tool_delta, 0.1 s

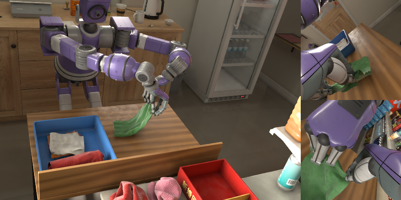R 149 788 1205, -6 99 -12, 92 10 38, 0, tips 15 40 125, 19 53 126, 4 49 126, -13 47 122. L 116 788 1290, -6 99 -12, 92 10 38, 0, tips 12 -37 125, 17 -50 125, 4 -52 126, -12 -47 122. Base. Camera 927, 8 52 85, 99 -16 0

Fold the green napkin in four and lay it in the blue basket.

R500484483500500500500t502524490i500485495m501492496r500501499 L499483483500500500500t505474490i502514494m501508496r500500500 B500500500
